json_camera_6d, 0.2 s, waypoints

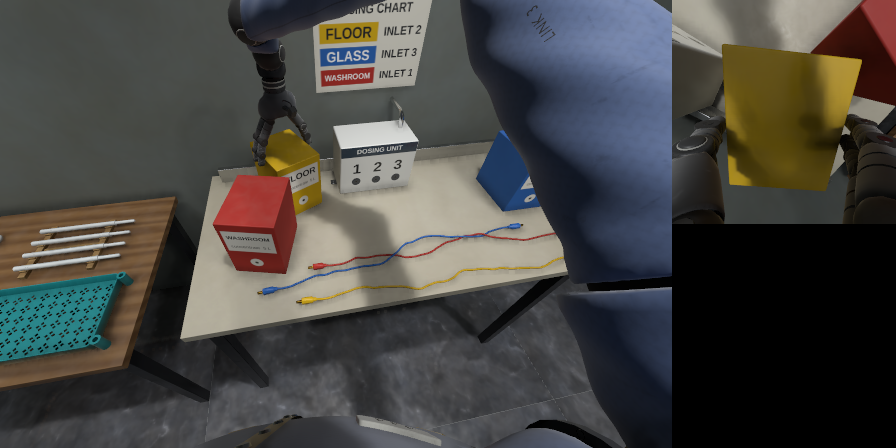R -164 -242 849, 0 67 74, -79 46 -41, 152, tips 0 -88 178, 15 89 178, -15 89 179. Base. Head 0 48. Camera 687, 0 -66 -75
{"arm": {"position": [-0.164, -0.242, 0.849], "rotation": [0.619, 0.585, -0.524, -0.785, 0.460, -0.414], "gripper": 0.152, "thumb": [0.000, -0.088, 0.178], "index": [0.015, 0.089, 0.178], "middle": [-0.015, 0.089, 0.179]}, "base": [0.000, 0.000, 0.000], "head": [0.007, 0.841]}

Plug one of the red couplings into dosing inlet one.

{"arm": {"position": [-0.164, -0.254, 0.836], "rotation": [0.610, 0.592, -0.527, -0.792, 0.454, -0.407], "gripper": 0.152, "thumb": [0.000, -0.090, 0.178], "index": [0.015, 0.089, 0.178], "middle": [-0.015, 0.089, 0.179]}, "base": [0.000, 0.001, 0.000], "head": [0.008, 0.839]}
